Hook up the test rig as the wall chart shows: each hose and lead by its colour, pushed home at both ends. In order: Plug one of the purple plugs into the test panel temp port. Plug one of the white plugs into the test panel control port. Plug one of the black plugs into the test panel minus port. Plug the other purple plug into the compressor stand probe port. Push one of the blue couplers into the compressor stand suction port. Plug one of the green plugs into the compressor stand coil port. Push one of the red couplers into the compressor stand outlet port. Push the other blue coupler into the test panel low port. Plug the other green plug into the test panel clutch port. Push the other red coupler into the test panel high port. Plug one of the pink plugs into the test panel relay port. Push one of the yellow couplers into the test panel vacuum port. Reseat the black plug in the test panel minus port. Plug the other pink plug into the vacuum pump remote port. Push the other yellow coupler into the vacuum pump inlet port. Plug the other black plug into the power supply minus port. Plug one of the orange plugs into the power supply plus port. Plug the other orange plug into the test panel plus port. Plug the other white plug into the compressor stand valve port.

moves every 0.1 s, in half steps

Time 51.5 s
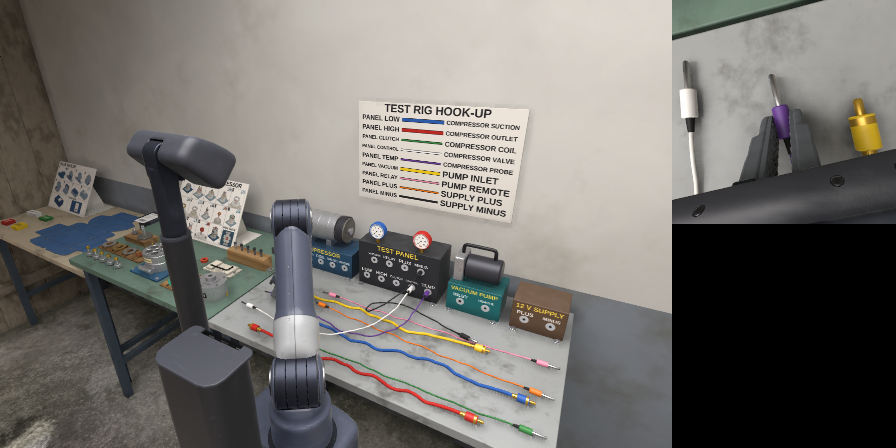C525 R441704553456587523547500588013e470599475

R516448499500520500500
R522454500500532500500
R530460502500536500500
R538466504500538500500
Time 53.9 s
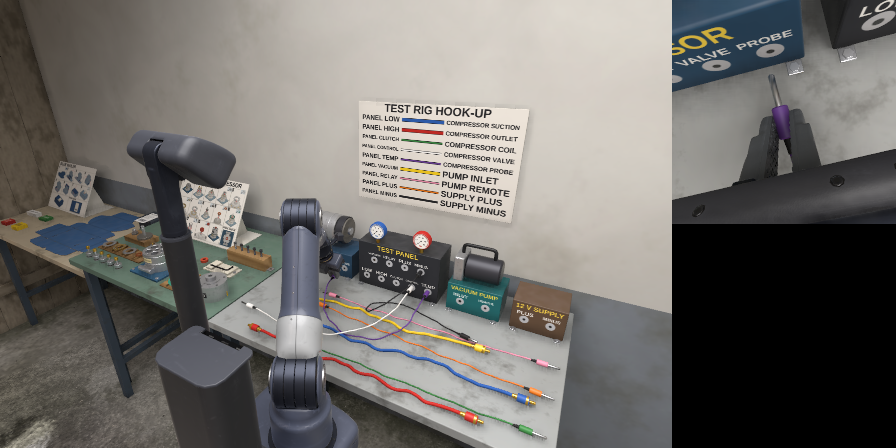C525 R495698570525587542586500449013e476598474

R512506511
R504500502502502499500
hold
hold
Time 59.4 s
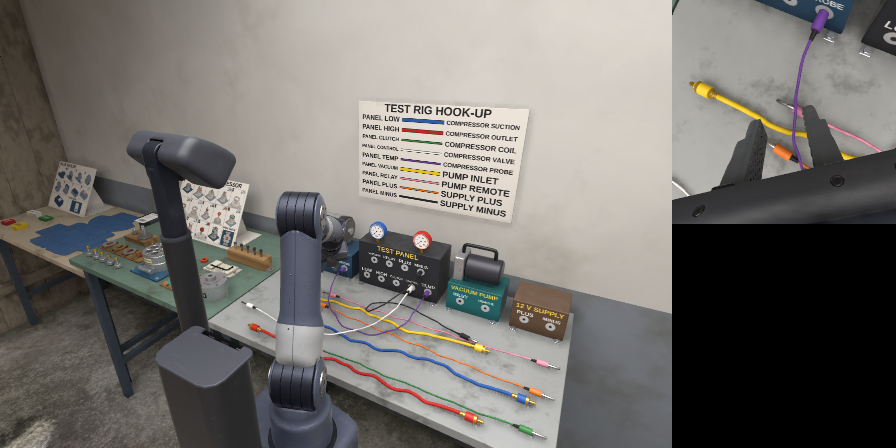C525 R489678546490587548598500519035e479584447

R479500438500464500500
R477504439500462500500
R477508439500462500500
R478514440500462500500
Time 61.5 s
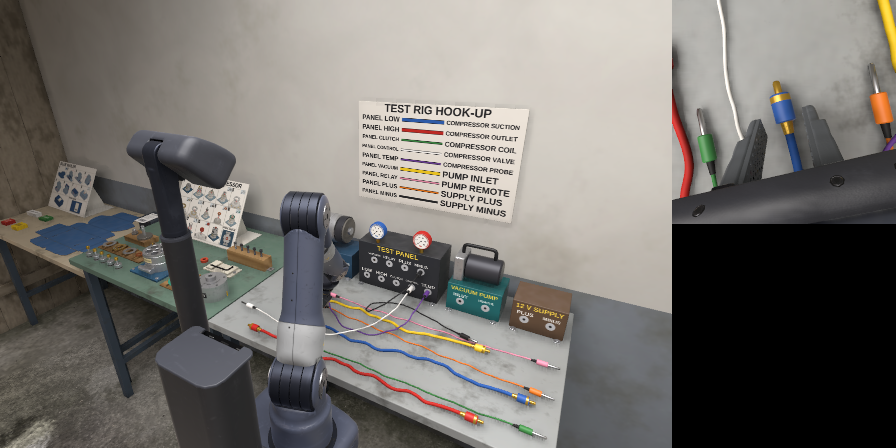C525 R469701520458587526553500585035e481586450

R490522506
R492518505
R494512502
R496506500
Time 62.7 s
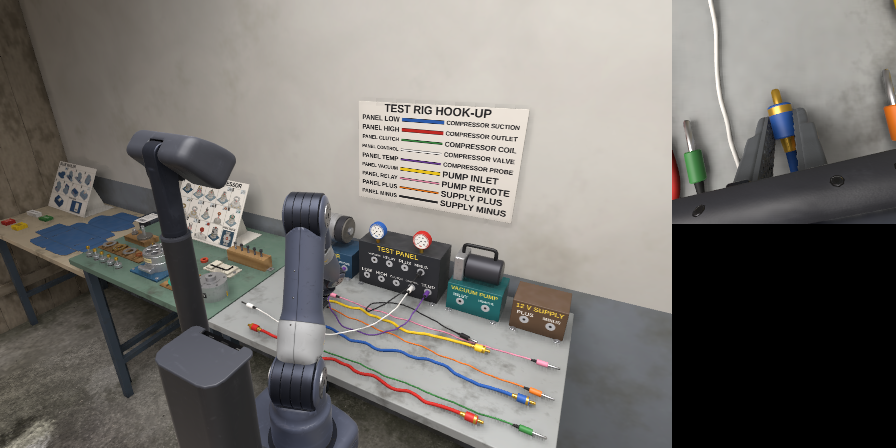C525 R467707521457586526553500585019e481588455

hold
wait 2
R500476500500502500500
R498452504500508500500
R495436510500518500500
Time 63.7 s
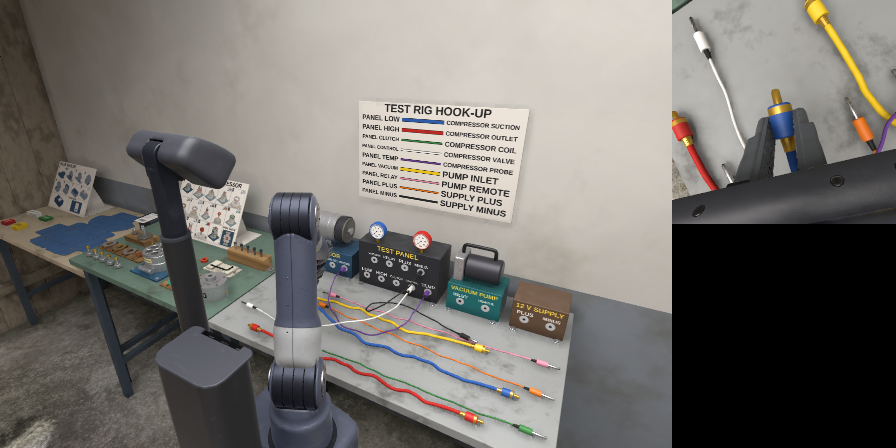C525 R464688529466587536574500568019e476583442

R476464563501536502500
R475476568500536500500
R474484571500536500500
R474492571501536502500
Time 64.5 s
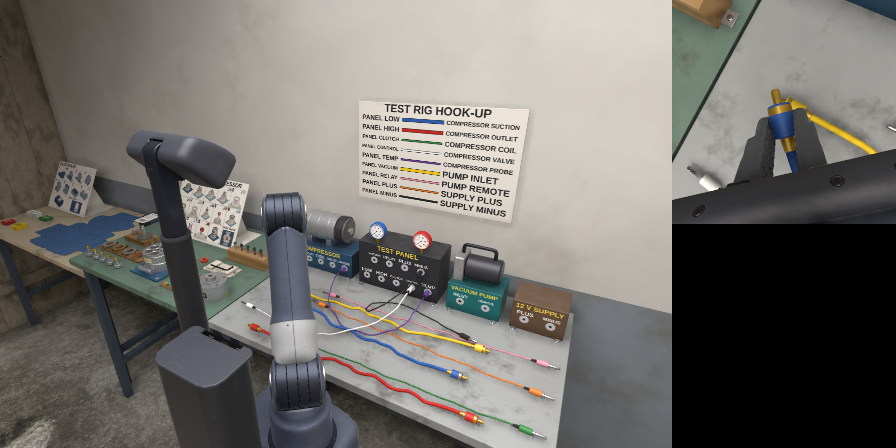C525 R453684559490586549598500520019e468589458

R483512570500538500500
R486516571500536500500
R488520570501536502500
R491522570503536501500
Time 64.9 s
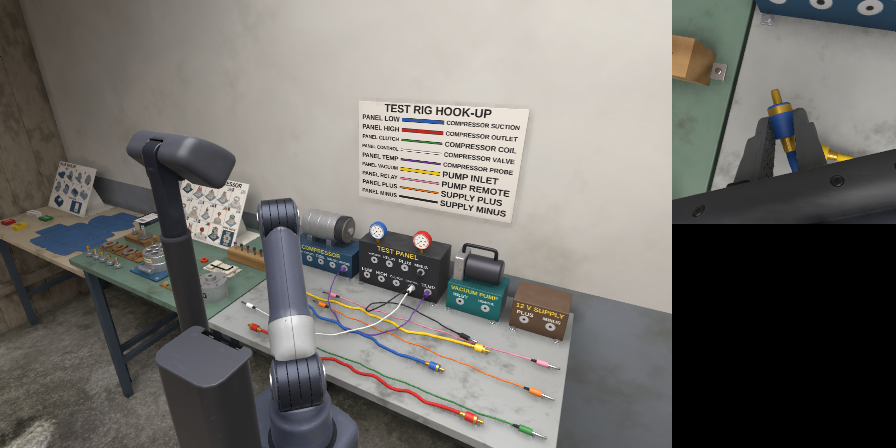C525 R449688577505587550599500489019e462597472

R493522571502536499500
R497524569500536500500
R501526568501536502500
R507528569503536501500
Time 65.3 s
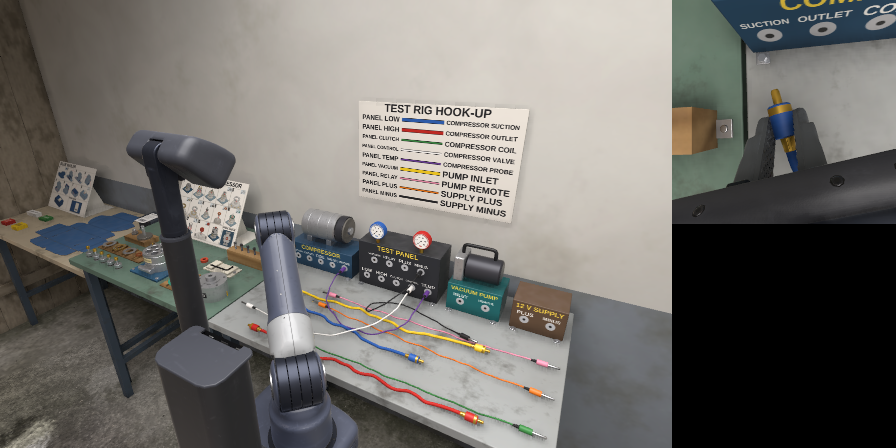C525 R449694593519587546593500463019e457611486

R512530563502534499500
R515526550502526499500
R517518537503518501500
R510506520
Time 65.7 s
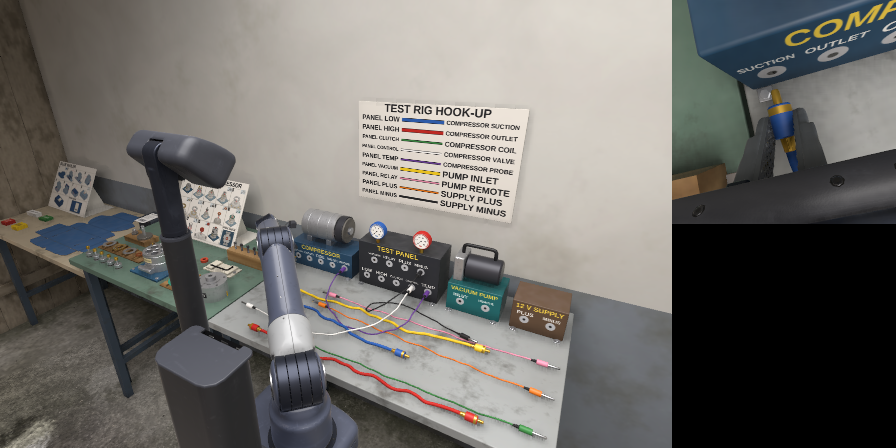C525 R452699603527586543585500448019e455627497

R503500505500502500500
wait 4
R501496497
hold
R501496497
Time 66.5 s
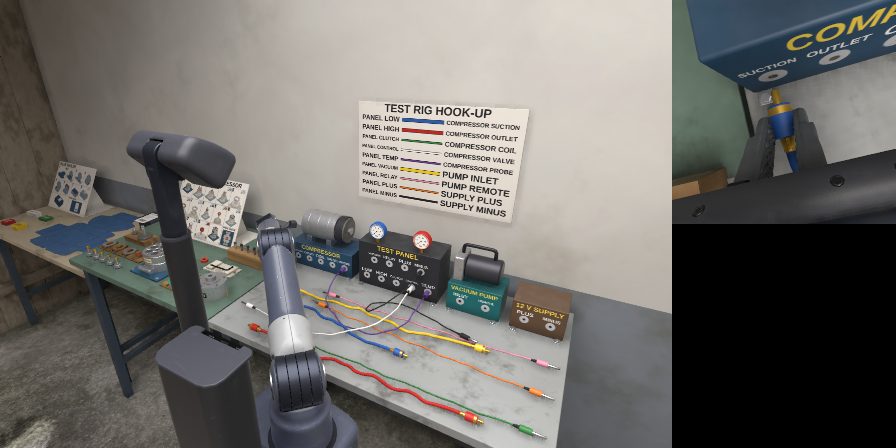C525 R452700603527586543585500447019e455628498

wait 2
R502496499
R504496502
R506498506
R507498507502500499500
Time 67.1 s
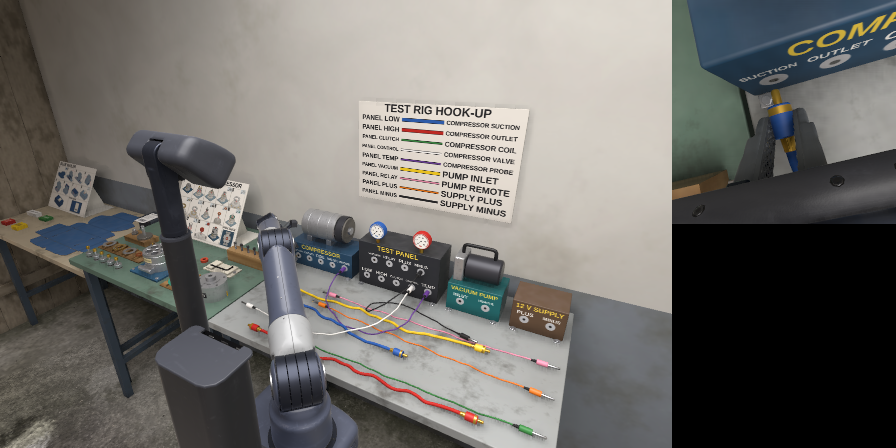C525 R453699604527586543585500447019e455629498

R507498507
R507496507
R507498507
R506498506
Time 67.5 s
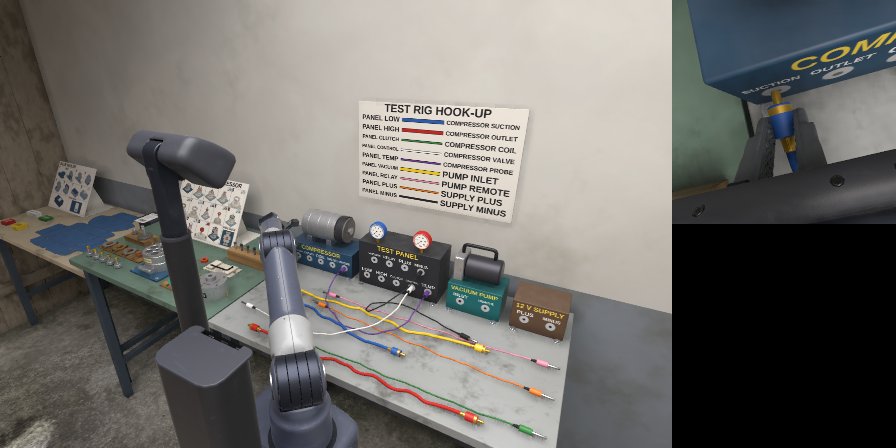C525 R454700606527586543585500447019e456631499

R506496506
R505496508
R508496512
R508496512
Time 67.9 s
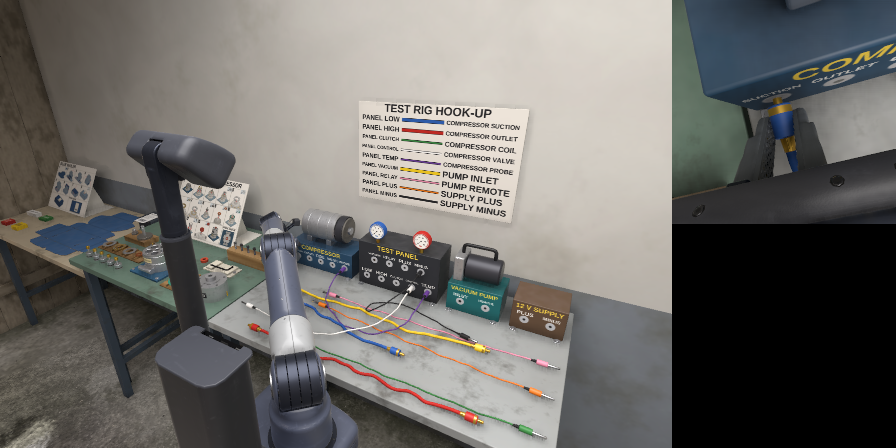C525 R455700607527586543585499447019e456634501

R508496512
R510496515
R511496517
hold
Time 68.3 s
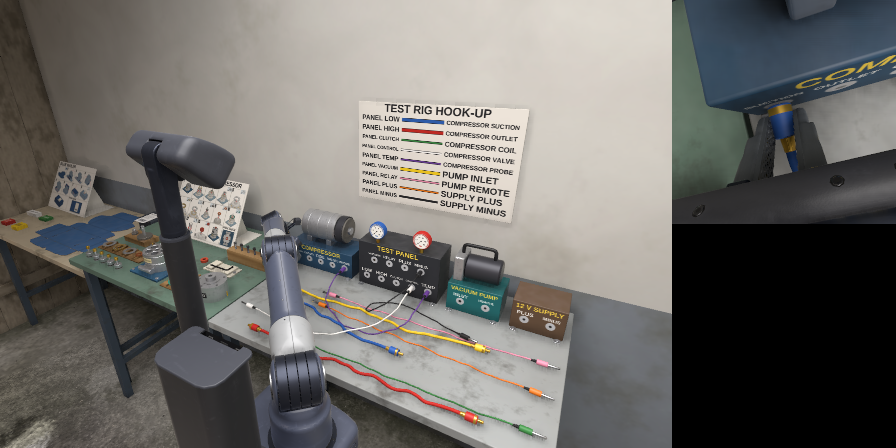C525 R456700609527587542585499447019e456636502

R505496508
R503496505
R500496500
R498496497
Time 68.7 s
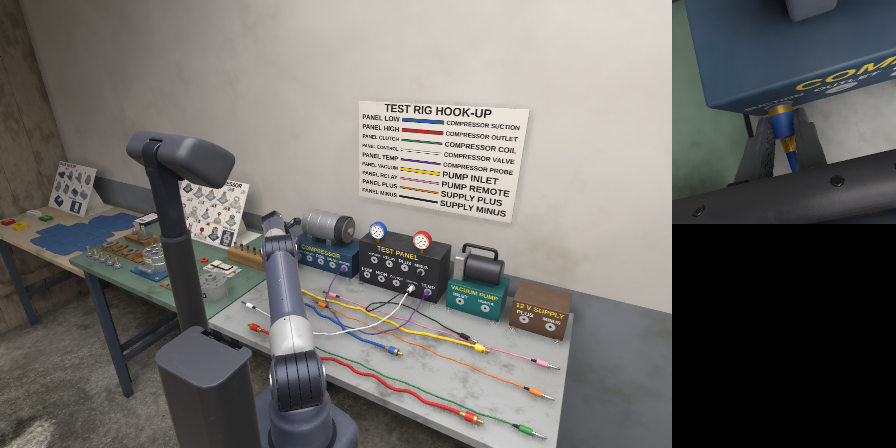C525 R456700609527586542585499447019e456635501

hold
hold
R501496497
R501496497503500501516
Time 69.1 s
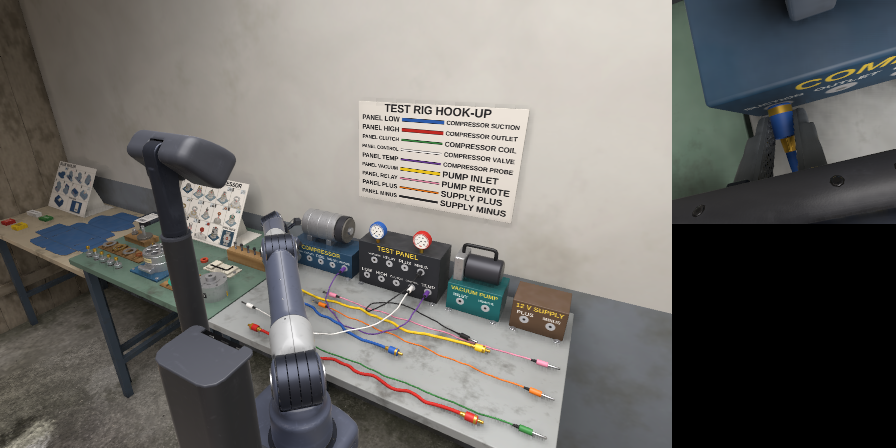C525 R456700609527586543585500447019e456634501

hold
R501498497500500500500
hold
R498488494
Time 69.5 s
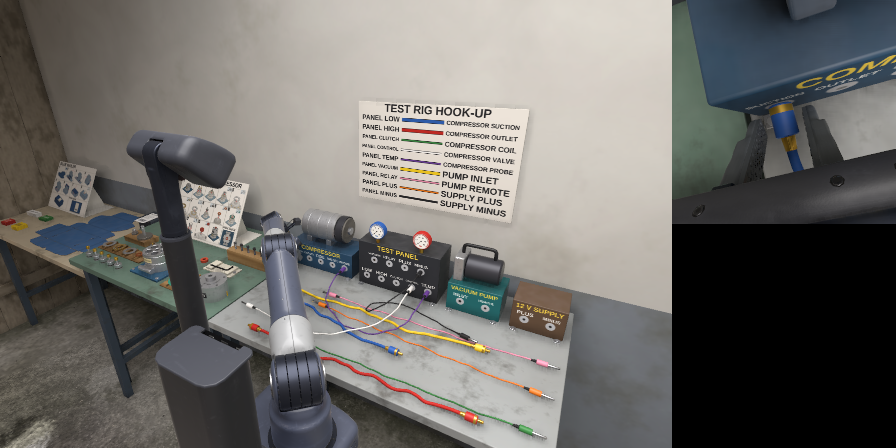C525 R456699609527586543585500447035e456634501

R494468483
R491446468500494500488
R490428452500480500500
R493420438500470500500
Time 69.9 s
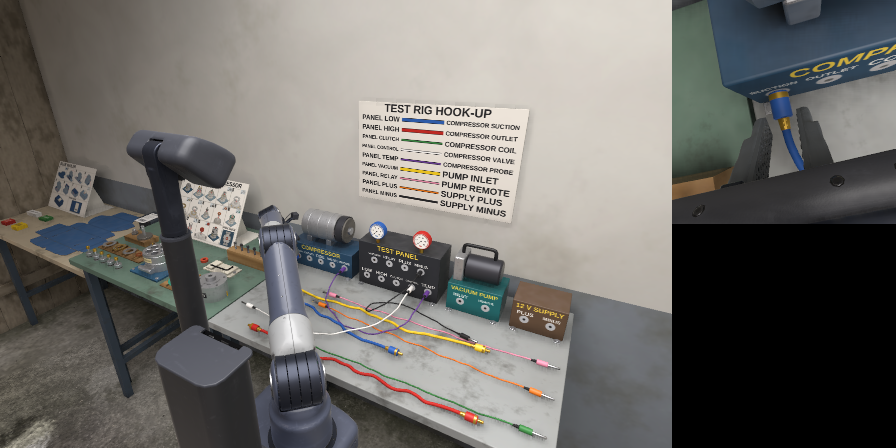C525 R454692604526586544587500450025e457622494

R497422426500468500500
R503430420500468500500
R505438416498466501500
R509446411498466501500
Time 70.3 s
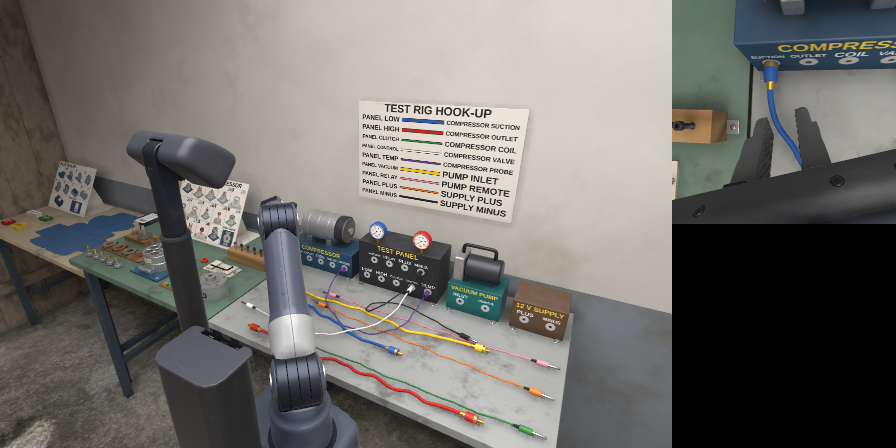C525 R454674586512586550597500476023e462601476

R513452406500466500500
R516458404500468500500
R518464403497468499500
R520472402497466499500
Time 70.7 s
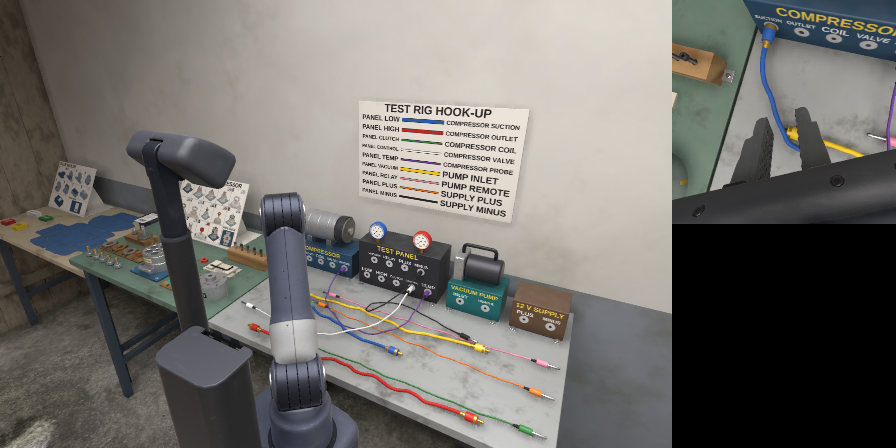C525 R457665566500586551600500501023e468588456

R522478400498466501500
R523482399498466501500
R525488398499466498500
R525494398499466498500
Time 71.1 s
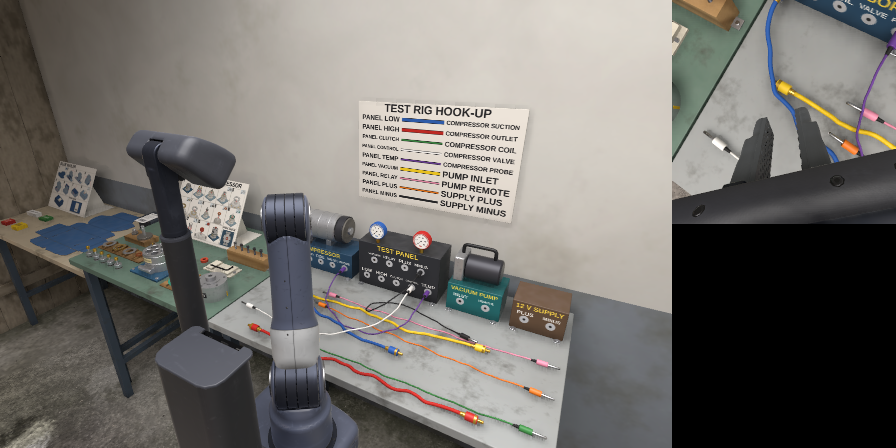C525 R461661545487586550597500526023e473582435

R524500397497466499500
R524508397497466499500
R523514399498466501500
R523522399498466501500
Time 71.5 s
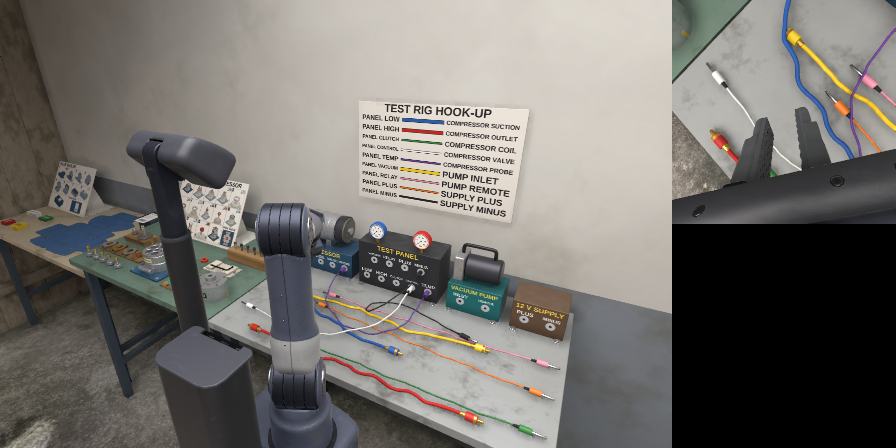C525 R466663522475586544587500550023e473580418

R521532403499466498500
R517546408499466498500
R511560414497464499500
R503574431497464499500
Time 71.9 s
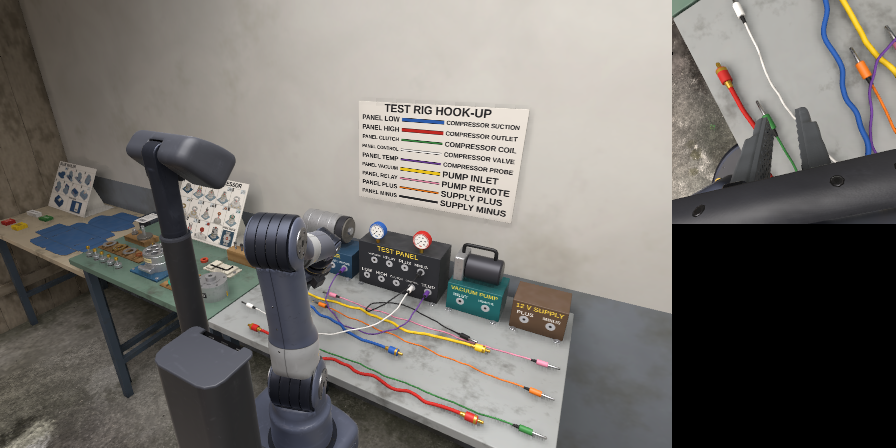C525 R469670504466586538574499568023e471581409

R493588452499464498500
R487586473499470498500
R485570491499480498500
R488542500500490500500
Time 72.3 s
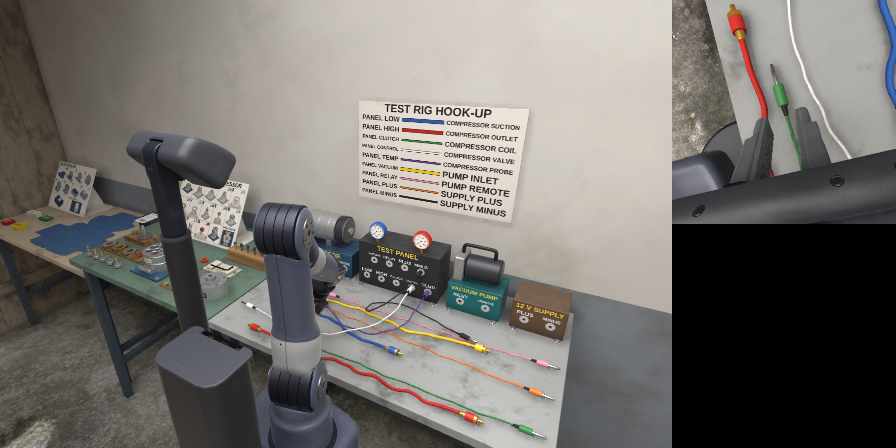C525 R467690496458587527554500584023e474580421

R496518500500496500500
R500504500
hold
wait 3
R501500502
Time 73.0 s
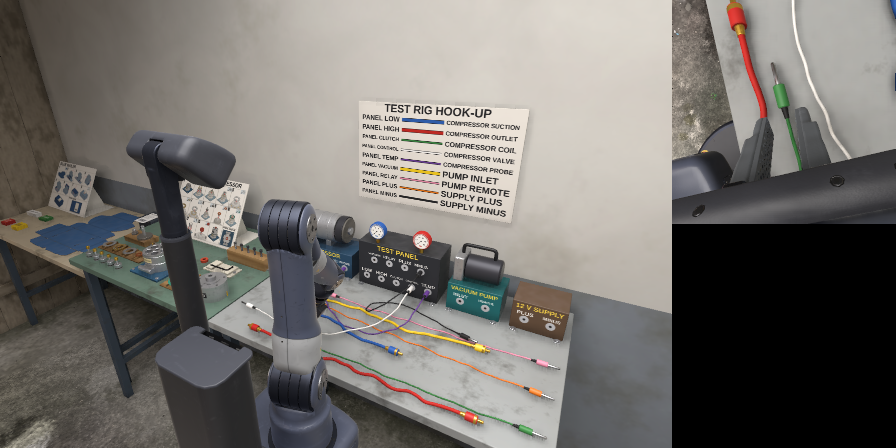C525 R466692496458587527553500585023e475580423

hold
hold
hold
R493518504
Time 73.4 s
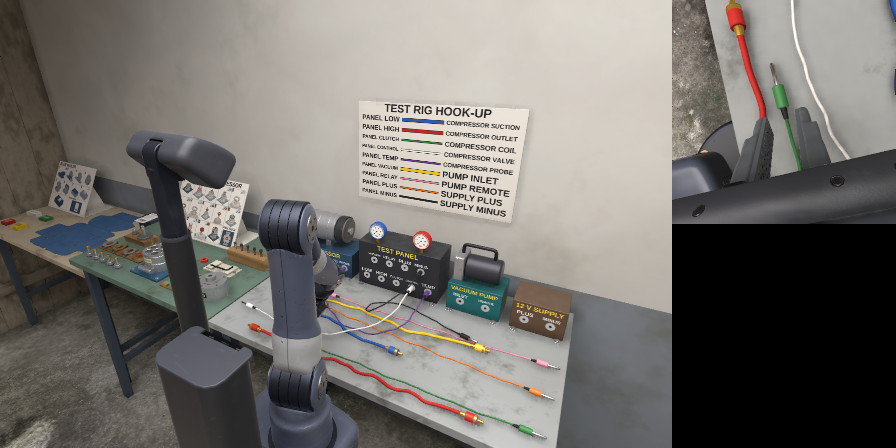C525 R466692496458587527553500585023e475580424

R483536511
R479542511
R480540510
R484534508
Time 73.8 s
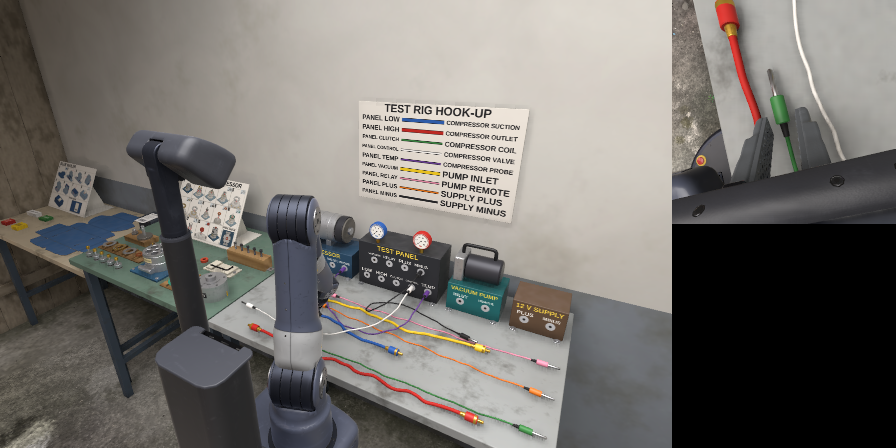C525 R462701499458587527553500585023e476581434

R487526506
R492520505
R493516504
R495510503
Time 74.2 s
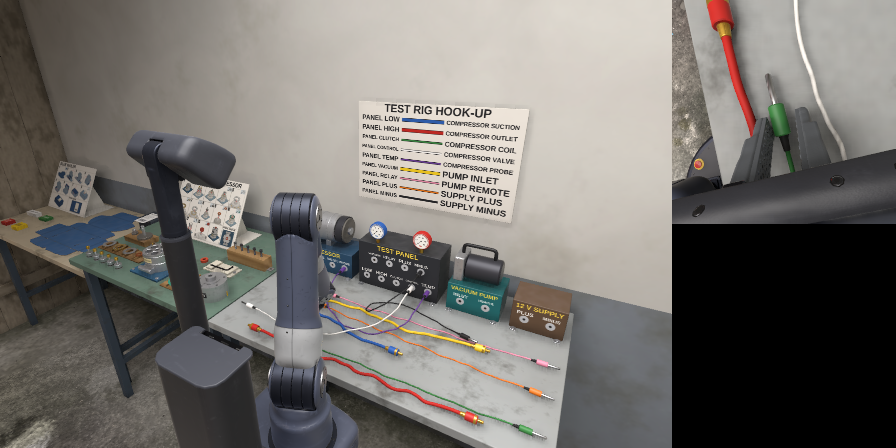C525 R460706500458587527553500585023e477583440

R497506502
hold
R500502500
R499500498500500500477
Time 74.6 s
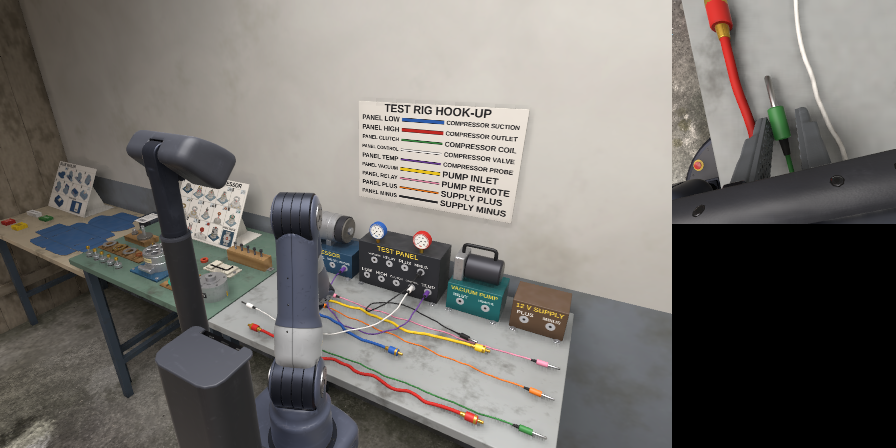C525 R459707501458587527553500585023e477583442

hold
hold
hold
hold
hold
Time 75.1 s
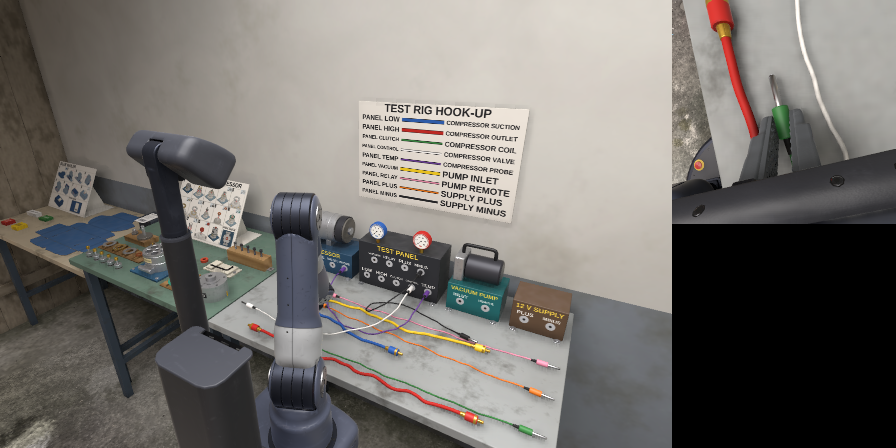C525 R459707500458587526553500585013e477583442

R501478502500502500500
R502454506500506500500
R500436512500518500500
R501430521501530502500
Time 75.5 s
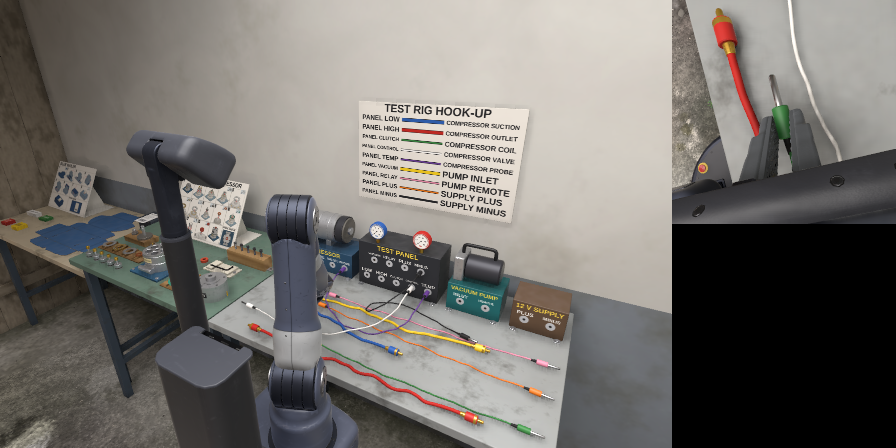C525 R459698502460587529558500581013e475581432

R501432535501536502500
R503440548500536500500
R502452563500536500500
R504464569501536502500
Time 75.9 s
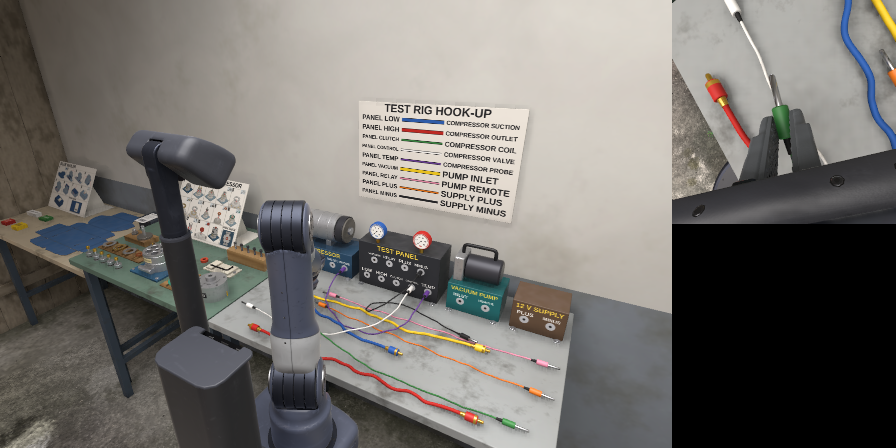C525 R459685512469587539578500563013e474580424

R504476573501536502500
R507484577500536500500
R506492579500538500500
R506498579501538502500
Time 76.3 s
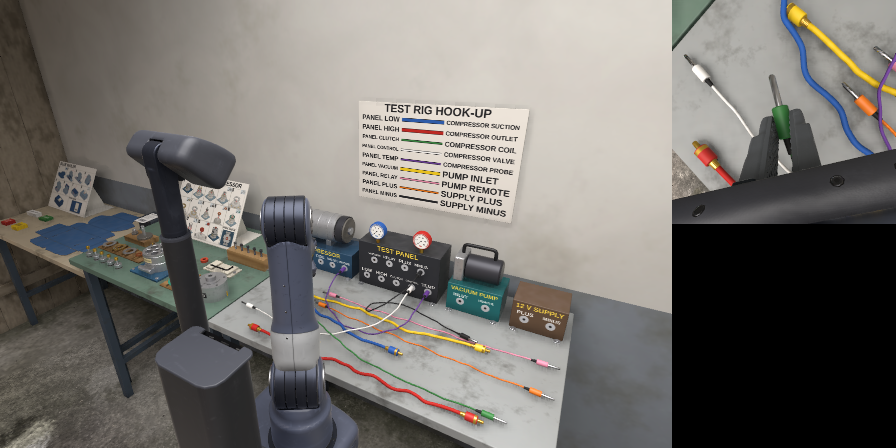C525 R461682529481587546592500539013e473581433

R508504576501536502500
R508508576500536500500
R509510577500538500500
R511514576500538500500
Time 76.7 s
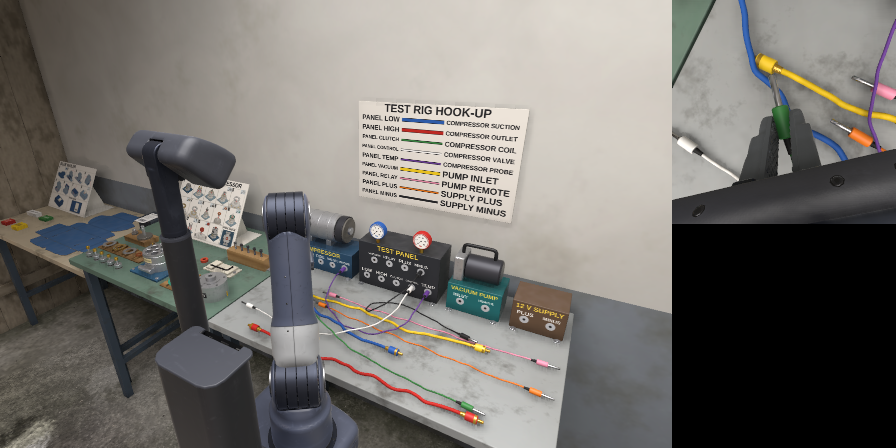C525 R462684546494587549599500513013e471584447

R513516572503536501500
R514520574503536501500
R514522574500536500500
R515524571500538500500
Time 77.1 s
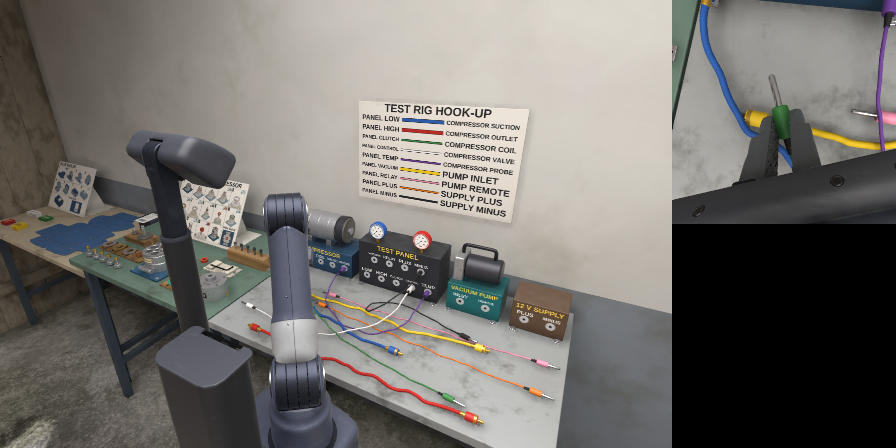C525 R465688562507587549599500486013e469591462

R518524569502536499500
R521526570502536499500
R523528566501536502500
R524528563501534502500
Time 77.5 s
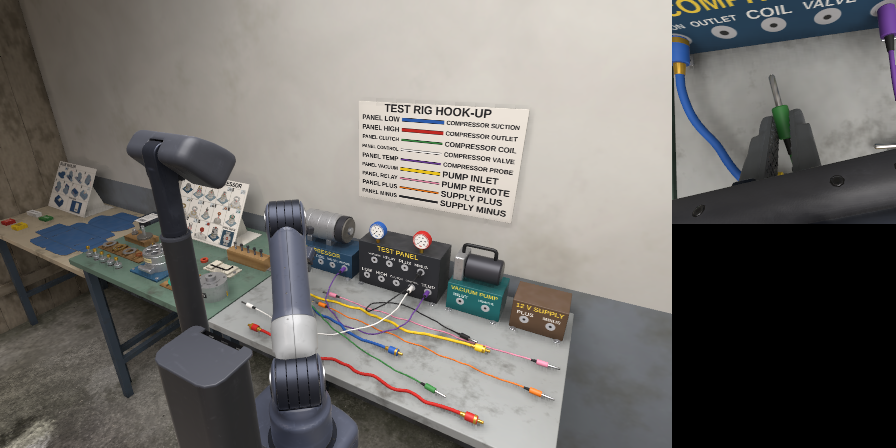C525 R469695577520587545592500460013e466601477

R524524551500528500500
R520518535502518499500
R512506518
R505500504
